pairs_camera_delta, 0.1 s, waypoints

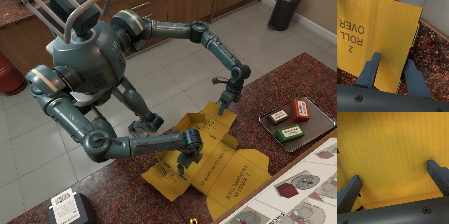R 90 208 856, 5 55 83, 62 -67 40, 105. L 261 -7 975, -18 75 64, 60 -43 67, 40. Base. Camera 849, -5 -55 -84

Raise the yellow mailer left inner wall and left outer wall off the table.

R: position x=+0 y=+11 z=+15 rotation rx=+0.4 ry=-0.3 rz=+0.0 grip=+1 | L: position x=-29 y=-13 z=-80 rotation rx=+1.7 ry=+1.1 rz=-0.9 grip=-3 | base forward=+0 left=+0 turn_left=+0.0
